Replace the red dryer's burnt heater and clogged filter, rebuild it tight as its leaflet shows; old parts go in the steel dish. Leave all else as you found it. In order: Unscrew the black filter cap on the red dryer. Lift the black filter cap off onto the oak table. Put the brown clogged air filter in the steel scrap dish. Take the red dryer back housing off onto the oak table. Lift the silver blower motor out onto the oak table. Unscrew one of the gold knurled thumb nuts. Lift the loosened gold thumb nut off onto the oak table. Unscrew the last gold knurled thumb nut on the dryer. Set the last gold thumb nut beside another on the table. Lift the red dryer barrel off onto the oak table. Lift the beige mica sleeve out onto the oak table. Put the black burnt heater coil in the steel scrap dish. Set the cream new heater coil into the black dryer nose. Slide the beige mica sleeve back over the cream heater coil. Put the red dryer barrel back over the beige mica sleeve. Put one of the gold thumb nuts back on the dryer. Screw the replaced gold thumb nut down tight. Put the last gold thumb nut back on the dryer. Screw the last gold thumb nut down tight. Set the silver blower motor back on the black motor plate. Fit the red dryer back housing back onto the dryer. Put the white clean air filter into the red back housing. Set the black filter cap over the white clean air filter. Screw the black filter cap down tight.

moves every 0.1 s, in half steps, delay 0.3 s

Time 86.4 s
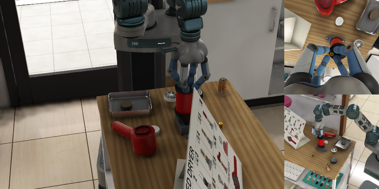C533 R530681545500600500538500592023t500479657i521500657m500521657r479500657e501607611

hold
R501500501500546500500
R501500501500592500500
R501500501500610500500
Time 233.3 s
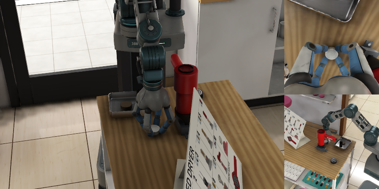C533 R502720545500600500594500465036t500473657i528500657m500528657r472500657e493612602

R500390500t500508497i490500496m500488495r512500495
R501386499t500509496i488500495m500486494r513500494
R500386500r514500494
R501386501501506501500
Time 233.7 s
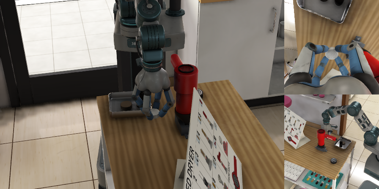C533 R502702545500600499594500465035t500474657i527500657m500528657r473500657e492606608

R507388502501514501500i488500495
R530396505501520499500
R552406509501522499500
R576424514501520501500
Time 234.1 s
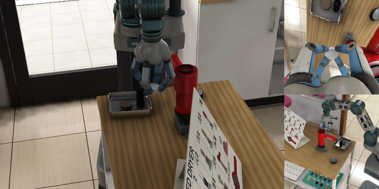C533 R502678545500600499593500462035t500474657i527500657m500528657r473500657e492599615

R591446519501514501500
R594480519500508500500
R579508517501506499500
R548526510501506499500
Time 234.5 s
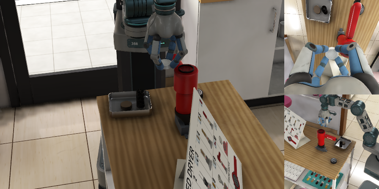C533 R514660548500600500586500449035t500474657i527500657m500528657r473500657e497597618

R521530505500504500500
R504520502t500508497i490500495m500488495r512500495
Rt500507498i491500496m500490496r510500496
R500502500t500506498
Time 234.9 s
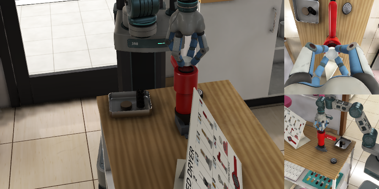C533 R528662551500600500584500445035t500474657i527500657m500528657r473500657e505598619

Ri492500497
R500500500
hold
hold
